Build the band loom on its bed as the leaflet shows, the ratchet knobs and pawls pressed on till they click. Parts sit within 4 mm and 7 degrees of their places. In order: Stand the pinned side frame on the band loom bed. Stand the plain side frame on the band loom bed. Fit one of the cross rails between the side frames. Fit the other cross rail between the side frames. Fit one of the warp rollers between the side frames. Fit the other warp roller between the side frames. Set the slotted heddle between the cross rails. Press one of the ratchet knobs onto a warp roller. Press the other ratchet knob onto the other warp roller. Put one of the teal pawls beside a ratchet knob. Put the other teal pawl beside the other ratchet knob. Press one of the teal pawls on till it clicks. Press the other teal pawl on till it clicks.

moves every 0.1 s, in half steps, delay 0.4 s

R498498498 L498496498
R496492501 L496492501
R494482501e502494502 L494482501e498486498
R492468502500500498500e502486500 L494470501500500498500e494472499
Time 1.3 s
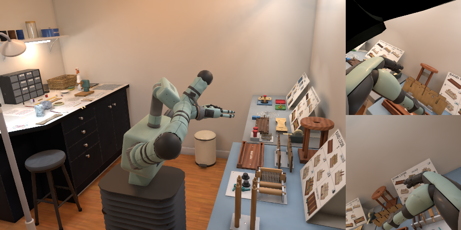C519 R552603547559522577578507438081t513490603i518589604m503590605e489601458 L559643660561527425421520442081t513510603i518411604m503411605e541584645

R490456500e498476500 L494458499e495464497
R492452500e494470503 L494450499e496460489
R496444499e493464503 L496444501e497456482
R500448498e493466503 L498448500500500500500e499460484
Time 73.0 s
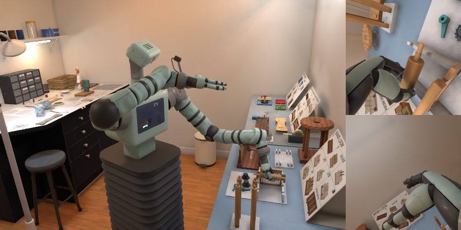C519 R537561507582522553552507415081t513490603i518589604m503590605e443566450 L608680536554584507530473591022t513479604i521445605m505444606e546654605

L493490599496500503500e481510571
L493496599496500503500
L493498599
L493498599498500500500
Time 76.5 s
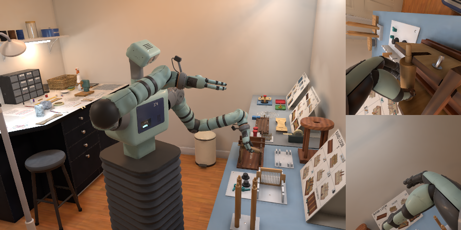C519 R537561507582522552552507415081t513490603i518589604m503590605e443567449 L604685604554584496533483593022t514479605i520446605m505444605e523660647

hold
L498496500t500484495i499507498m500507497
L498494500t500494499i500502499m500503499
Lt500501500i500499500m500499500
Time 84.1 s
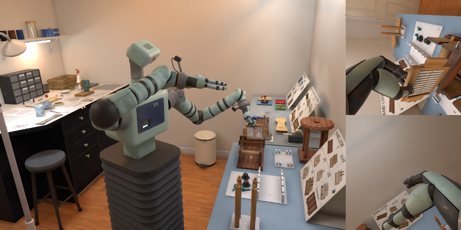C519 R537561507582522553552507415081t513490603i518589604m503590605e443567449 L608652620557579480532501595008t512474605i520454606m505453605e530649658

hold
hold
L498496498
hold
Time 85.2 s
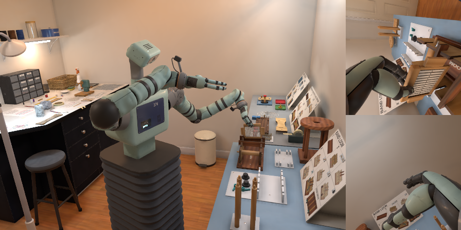C519 R537561507582522552552507415081t513490603i518589604m503590605e443567449 L608655629558579480532500595008t513474604i520454606m505453605e527648661

L494504499
L490502502
L492506502
L494510501
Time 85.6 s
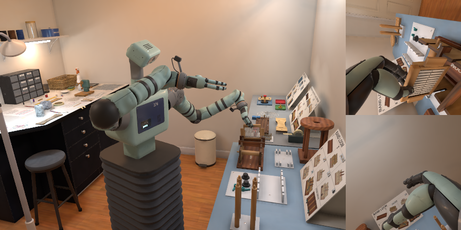C519 R537561507582522552552507415081t513490603i518589604m503590605e443567449 L607656628556580480530503595008t513474604i520454606m505453605e527648660

L498512500
L500512500
L500506498
hold
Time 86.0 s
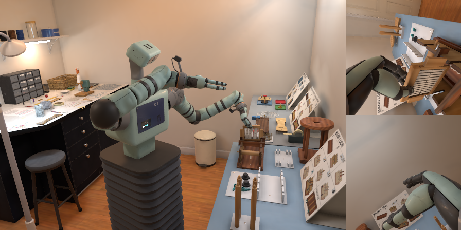C519 R537561507582522552552507415081t513490603i518589604m503590605e443567449 L607658628556580480530503595008t513474604i520454606m505453605e525650660

hold
hold
hold
hold
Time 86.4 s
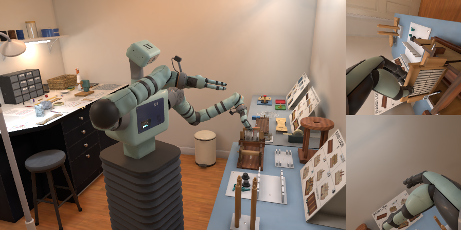C519 R537561507582522552552507415081t513490603i518589604m503590605e443567449 L607661628556580480530503595008t513474604i520454606m505453605e525651659

L496496501
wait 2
L498498500
L498502500t503488497i498509497m500504499
L496504501e500508490
L496506499
L498510498
L500514500
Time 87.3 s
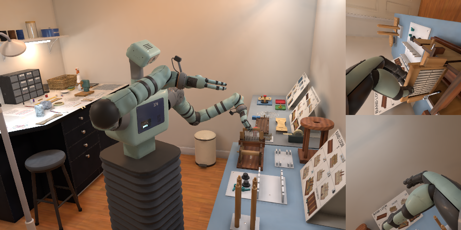C519 R537561507582522552552507415081t513490603i518589604m503590605e443567449 L607661628556580480530503595008t513474604i520454606m505453605e525651659

L500518500
L500520498
L500516498
L498510500
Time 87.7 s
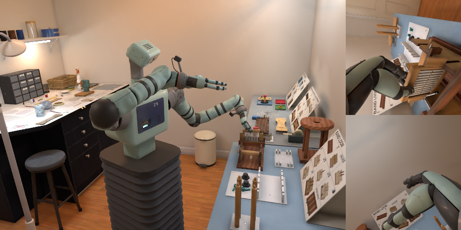C519 R537561507582522552552507415081t513490603i518589604m503590605e443567449 L607664628556580480530503595008t513474605i521454606m506453606e524652657

L492506502
L488502502
L492506502
L496510501500500502500
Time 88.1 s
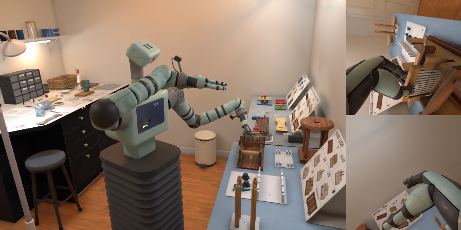C519 R537561507582522552552507415081t513490603i518589604m503590605e443567449 L607669628556580480530503595008t513474605i521454606m506453606e524654655

L504514497503500506500
L509518496504500509500
L507516497504500509500
L504510497
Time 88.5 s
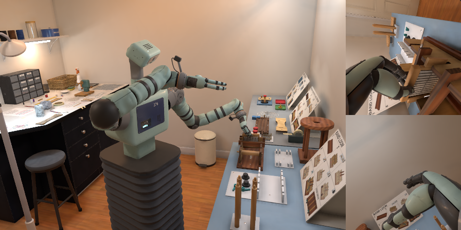C519 R537561507582522552552507415081t513490603i518589604m503590605e443567449 L606671628556581480530503595008t513474605i521454606m506453606e523655655

hold
L496498499
hold
hold
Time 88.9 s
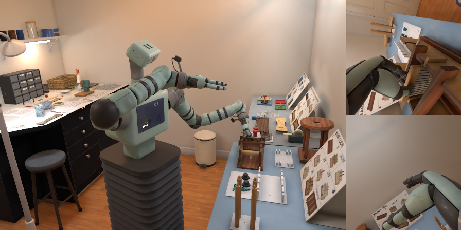C519 R537561507582522552552507415081t513490603i518589604m503590605e443567449 L608675627551584482529503596008t513474605i521454606m506453606e526654654

Lt502491497i498506497m499503498
L498496500t501497499i499502499m500501499
Lt500501500i500499500m500499500
Lt500501500i500499500m500498500
Lt500502500i500498500m500498500
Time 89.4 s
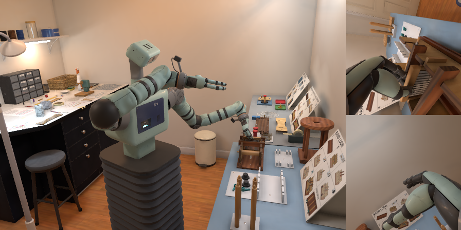C519 R537561507582522552552507415081t513490603i518589604m503590605e444567449 L608675627551584482529503596008t513474605i521455606m506453606e526654654

Lt500502500i500498500m500497500
Lt500505500i500493500m500493500
Li500490500m500492500
Lt500502500i500492500m500494500
Lt500499500
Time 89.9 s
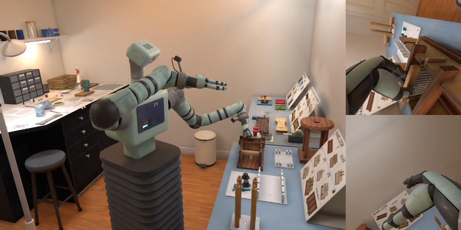C519 R537561507582522552552507415081t513490603i518589604m503590605e443567449 L608675627551584482529503596013t513477605i520452606m506451605e526654654

L496490501t500498500i500499500
L496470499
L485452499e499488516
L460446502e477492527
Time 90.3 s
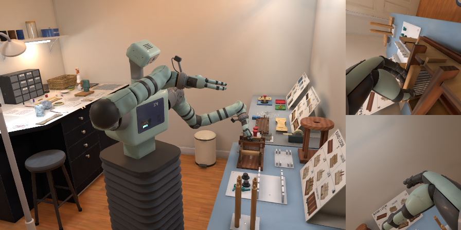C519 R537561507582522552552507415081t513490603i518589604m503590605e443567449 L608675627551584482529503596024t512480605i520443606m506443605e526654654

L435446502e454494537
L419450503e443492542
L413454503498500502500e438490538
L415456502e438488536
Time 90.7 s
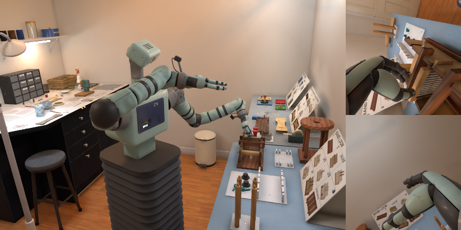C519 R537561507582522552552507415081t513490603i518589604m503590605e443567449 L606668627551584482529502596023t513478605i520443606m506443605e525653656

L421458501e443486533
L433464501e452486526
L449472502
L465480501
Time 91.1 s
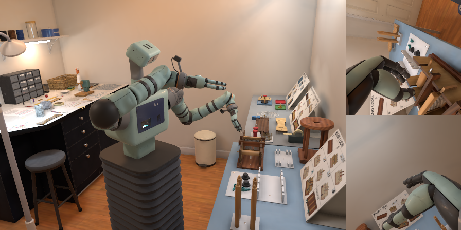C519 R537560507582522553552507415081t513490603i518589604m503590605e443567449 L589658628551584483529502596023t513478605i520443606m506443605e513651664

L478488500
L490492500
hold
hold
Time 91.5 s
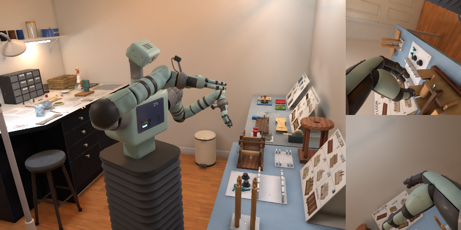C519 R537561507582522552552507415081t513490603i518589604m503590605e444567449 L576652628551584482529503596023t513478605i520443606m506443605e502648670

hold
B500503503
B500511509
B499521516
L504502509500500500500 B498530524
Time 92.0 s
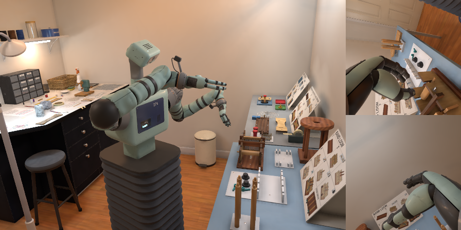C519 R537561507582522552552507415081t513490603i518589604m503590605e444567449 L574651628550585482529503596023t513478605i520443606m506443605e500647671

B498539532
B498547539
B497554544
B496559548
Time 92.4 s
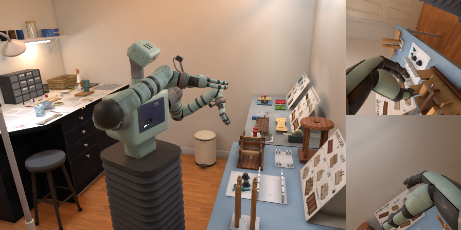C519 R542561513580522556555507417081t513490603i518589604m503590605e454567456 L575650636551584484526502597023t513478605i520443606m506443605e500647680

B496563552
B495565554
B495566554
B495566554
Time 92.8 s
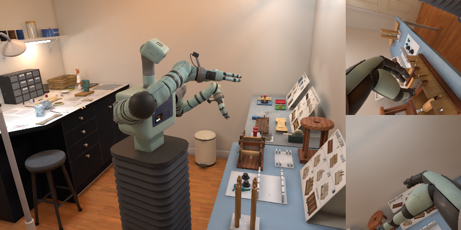C519 R559561540574522564564507423081t513490603i518589604m503590605e475567470 L579651665552585490515502599023t513478605i520443606m506443605e499647698

B495564553
B496561550
B497556546
B497550541
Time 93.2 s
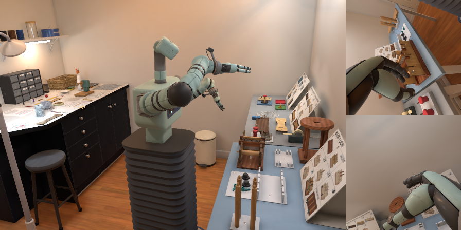C519 R578561582562522575576507435081t513490603i518589604m503590605e506567499 L577651709553585498499503600023t513478605i520443606m506443605e493647728

B497543535
B498534528
B499525521
B499516513
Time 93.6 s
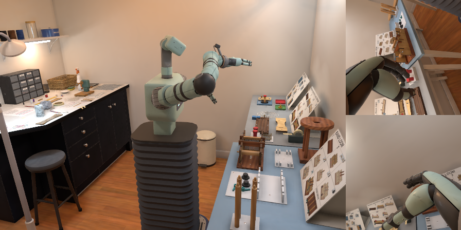C519 R590561630549523584586507449081t513490603i518589604m503590605e535567537 L567651754553585507482503598023t513478605i520443606m506443605e480647760

hold
hold
hold
hold
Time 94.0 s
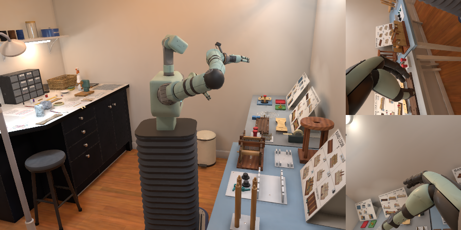C519 R593561652542523588589507456081t513490603i518589604m503590605e544567552 L560651774552585511474503597023t513478605i520443606m506443605e474647771

hold
hold
hold
Ri501500500
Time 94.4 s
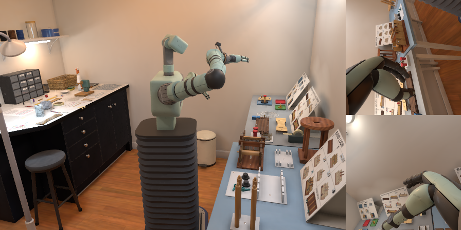C519 R593561651542522588589507456081t513490603i518589604m503590605e544567553 L560650773552584512474502596023t513478605i520443606m506443605e474647771

Rm501500500
Ri502500500m502500500
hold
R498498498
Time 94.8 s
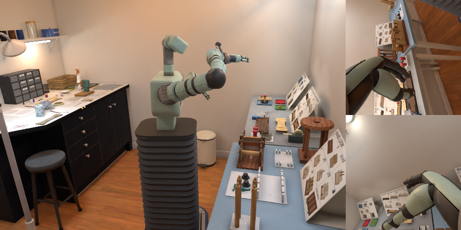C519 R593561652542523588589507456081t513490603i518589604m503590605e544567553 L560651775552585512474503596023t513478605i520443606m506443605e474647771

hold
hold
hold
R498502488507498503500t500505501i500492501m500494500
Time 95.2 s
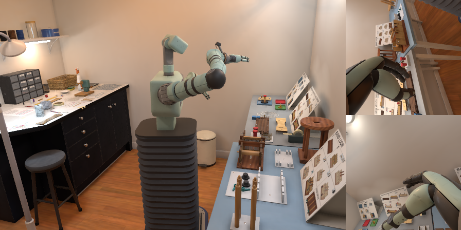C519 R593561652542522588589507456081t513490603i520589604m505590605e544567553 L560651774552585512474503596023t513478605i520443606m506443605e474647771

R500510480512494508500t500511501i500486501m500489500
R503518471518490511500t500512501i500486501m500488500
R503524465525486514500t500512500i500489500m500488500
R505528460528484517500t500511500i500490500m500488500
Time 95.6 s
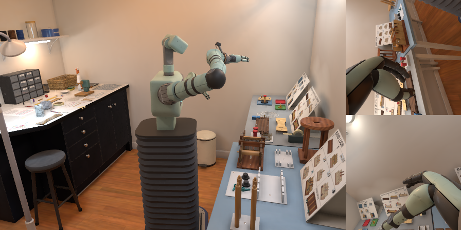C519 R593561652542522588589507456081t513490603i520589604m505590605e544567553 L560651774552585512474503596023t513478605i520443606m506443605e474647771

R505530460528484517500t500510500i500496500m500490500
R505530460530486517500t500505500i500496500m500495500
R505530460530486517500t500500499i500499500m500499500
R505530462528484517500t501512499i500492499m500494499
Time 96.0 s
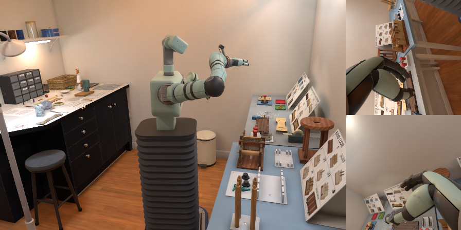C519 R593565647534513593591520464061t513502605i520574606m505577605e541576546 L560651774552585512474503596023t513478605i520443606m506443605e474647771

R505530462528484517500t500501500i500499500m500499500
R505530460530484519500t500512499i500494499m500493499
R503532461530486519500t499496500i500503500m500502500
R503534461530488517500
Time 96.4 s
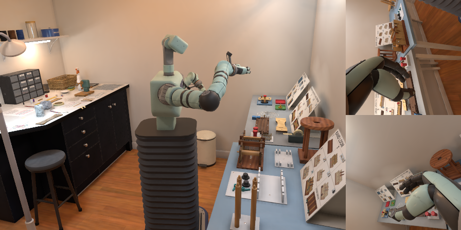C519 R595571638522496597590539481045t513510604i520568606m505568605e534589538 L560651774552585512474503596023t513478605i520443606m506443605e474647771

R503536461530490517500
R501536461532492518500
R500538459532492518500
R500540457534494516500
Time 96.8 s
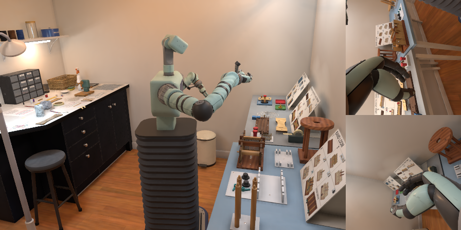C519 R596579629512474596584554504035t513516604i520564605m505564605e524600532 L560651774552585512474503596023t513478605i520443606m506443605e474647771

R498542458534498516500
R496544458532502518500
R494544458532504518500
R494546458534506518500
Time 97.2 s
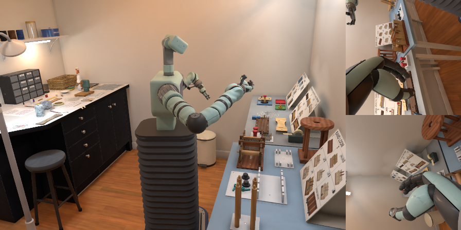C519 R596586621511456589576561521042t512512604i520566605m505567605e519614532 L560651774552585512474503596023t513478605i520443606m506443605e474647771

R492546461532510516500
R492546461530512517500
R492546461530514517500
R490546461528518517500
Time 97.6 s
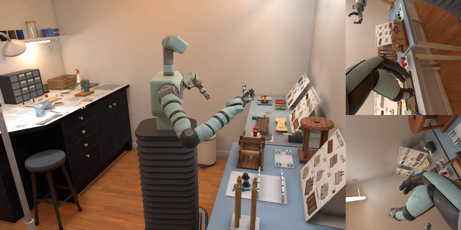C519 R596596611519437576568564536042t512512604i520566605m505567605e510632536 L560651774552585512474503596023t513478605i520443606m506443605e474647771

R489546463524522518500
R489544465522524518500
R490542467521524516500
R488542468519526517500
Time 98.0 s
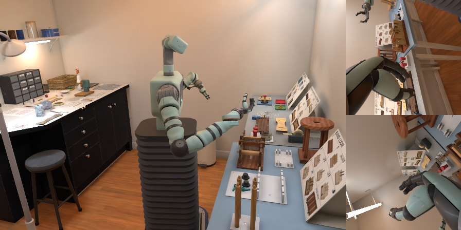C519 R596607601534425557563563545042t512512604i520566605m505567605e499645542 L560651774552585512474503596023t513478605i520443606m506443605e474647771

R488542470518528517500
R488540470518530517500
R488538472515530515500
R490540471516528517500
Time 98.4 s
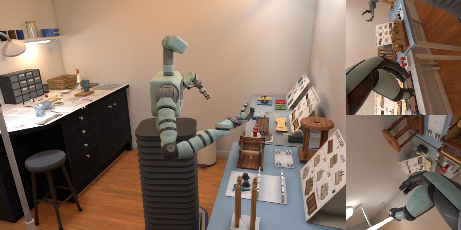C519 R594617593553423535562564545042t512512604i520566605m505567605e488650545 L560651774552585512474503596023t513478605i520443606m506443605e474647771

R490540471516528517500
R490538471516530517500
R491538473514528520500
R491538473514526522500
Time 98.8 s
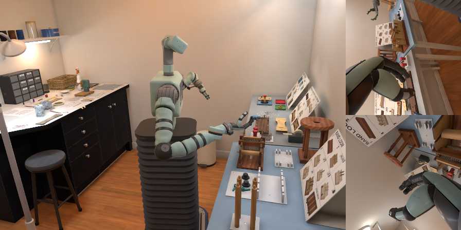C519 R592627585568427512564566539042t512512604i520566605m505567605e480648544 L560651774552585512474503596023t513478605i520443606m506443605e474647771

R491536473514526522500
R491534473515526524500
R491534473515524526500
R491534475515520528500
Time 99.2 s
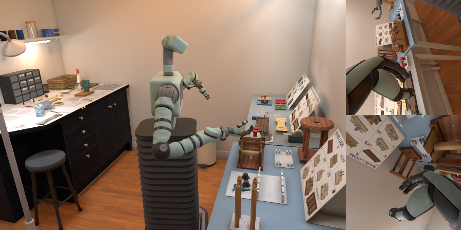C519 R590637577578440486561572533042t512512604i520566605m505567605e478648544 L560651774552585512474503596023t513478605i520443606m506443605e474647771

R493532475516520530500
R493530475514518530500
R493530477514514532500
R494528479514512532500
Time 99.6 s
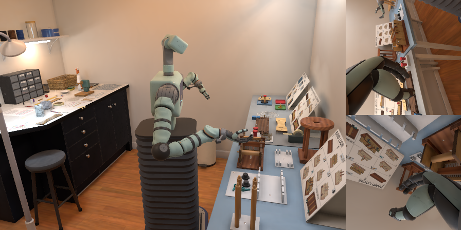C519 R588645572583455467555578531042t512512604i520566605m505567605e478648544 L560651774552585512474503596023t513478605i520443606m506443605e474647771

R494526479514512532500
R494524481517510533500
R495522483517506535500
R497522482515504536500e525480483
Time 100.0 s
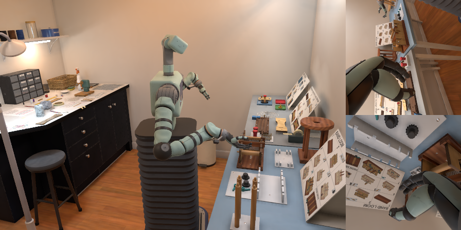C519 R586655565585482451537586534042t512512604i520567605m505567605e481647542 L560651774552584512474503596023t513478605i520443606m506443605e474647771

R497520482515502534500
R497518484517500533500
R495518487517500535500
R497516486517498535500
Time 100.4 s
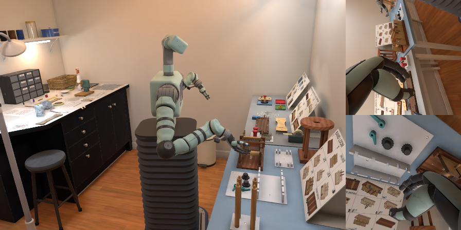C519 R585661561583510446517589542042t512512604i520567605m505567605e486643539 L560651774552584512474503596023t513478605i520443606m506443605e474647771

R498514488517496533500
R498512490517494533500
R498512490517494533500e531478492
R498512490517494533500
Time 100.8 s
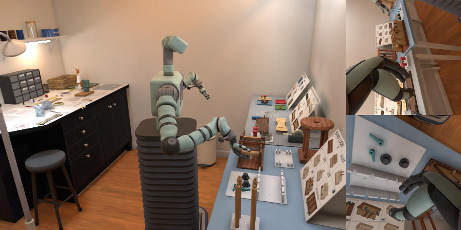C519 R584667558577537448494585552042t512512604i520567605m505567605e492636535 L560651774552585512474503596023t513478605i520443606m506443605e474647771

R498510490517492533500
R500510490516492531500
R500512490516492531500
R498512490517492533500
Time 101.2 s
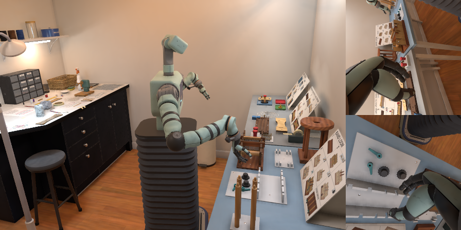C519 R584671556566561457471574561042t512512604i520567605m505567605e499630532 L560651774552585512474503596023t513478605i520443606m506443605e474647771

R498512490517492533500
R500512492516492531500
R500512492516492531500
R500512490517492533500
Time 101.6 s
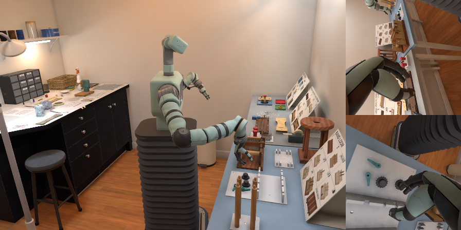C519 R583674554553579468453558566042t512512604i520567605m505567605e505627532 L560651774552585512474503596023t513478605i520443606m506443605e474647771

R500516490516494531500
R500520492516494531500
R498528492514492532500
R498540492511492526500
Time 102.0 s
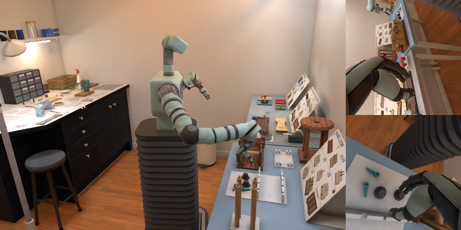C519 R583678552533593482437536569042t512512604i520567605m505567605e515625534 L560651774552585512474503596023t513478605i520443606m506443605e474647771

R498548492508496519500
R499530496504498509500
R498508498
hold
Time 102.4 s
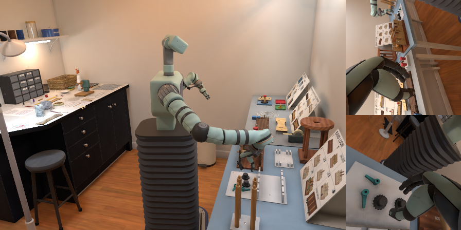C519 R582683551509600496427509568042t512512604i520567605m505567605e527625540 L560651774552585512474503596023t513478605i520443606m506443605e474647771

hold
hold
hold
R498496500
